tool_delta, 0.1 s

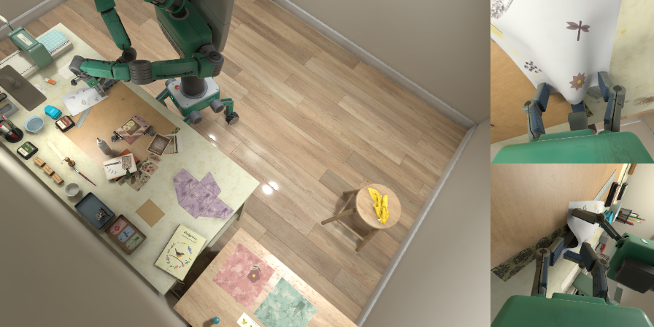R -644 1509 1073, -68 55 -48, -45 -84 -31, 30. L -675 1533 1050, 11 99 8, -57 0 82, 80. Base. Camera 2294, 8 92 38, 100 -9 0

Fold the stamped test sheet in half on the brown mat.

R499509514500499499500 L500500504500500500499 B500500500
